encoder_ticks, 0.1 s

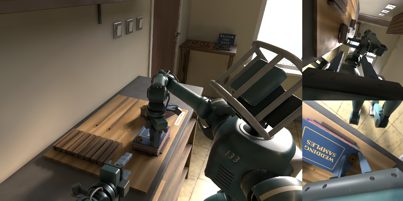R joints 110 46 -81 124 -65 101 -118, 328 -154 76, 0 0 -100, -33 95 0, 32. L joints 92 42 -86 87 -11 71 9, 433 38 138, -41 -90 -17, -7 -16 99, 50. Torso joints 221. Base. Camera 419 540 625, -9 -88 -47, -100 8 4
3299,2577,1127,3454,1308,3199,702,32,3097,2528,1065,3041,1923,2852,2152,50,221,0,0,2048

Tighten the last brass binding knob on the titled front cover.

3262,2572,1167,3454,1296,3222,440,17,3096,2528,1065,3041,1923,2852,2151,50,221,0,0,2048
